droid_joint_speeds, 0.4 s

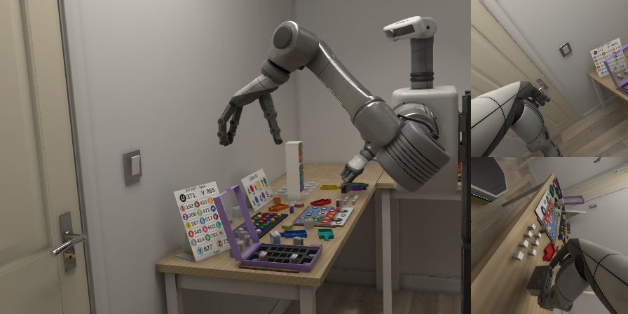R joints -4 78 -1 51 135 -72 -138, 417 -790 64, 55 -14 -82, 29 96 3, 33, tips 13 15 134, 16 81 135, 7 47 72, -11 44 64. L joints -17 85 61 129 96 -96 32, 393 513 456, 0 0 -100, -100 0 0, 104, tips 9 10 133, 25 -112 135, 7 -113 135, -11 -113 131. Torso joints 750. Base. Camera -14 1653 609, 36 -92 -16, -93 -36 -6

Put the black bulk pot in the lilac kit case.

[-0.02, 0.02, 0.01, 0.03, 0.01, 0.00, 0.02, 0.83, 0.001, 0.001, -0.001, 0.000, -0.001, 0.000, 0.000, 0.001, -0.009, 0.000, 0.003, -0.006, 0.00, 0.00, 0.00, 0.00, 0.00, 0.00, 0.00, 0.00, 0.000, 0.000, 0.000, 0.000, 0.000, 0.000, 0.000, 0.000, 0.000, 0.000, 0.000, 0.000, 0.000, 0.000, 0.000, 0.000]
